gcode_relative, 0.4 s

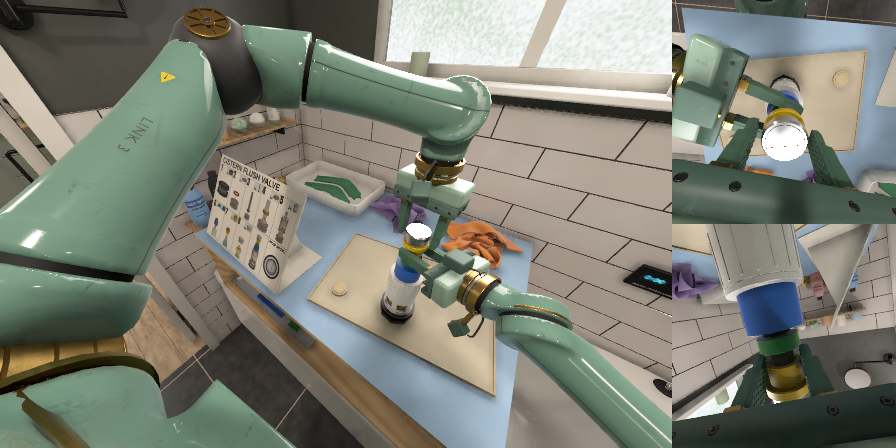R 483 65 1112, 49 85 -18, -86 50 1, 36. L 481 64 1159, -1 -1 -100, 29 96 -1, 58. Base. Camera 122 42 1443, 68 38 -63, 49 -87 0

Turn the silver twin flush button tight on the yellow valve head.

T1 G91 G1 X0.0 Y0.0 Z0.0 A0.0 B0.0 C0.0 S26.0
T2 G91 G1 X0.4 Y0.0 Z0.4 A-0.1 B0.1 C2.6 S17.6
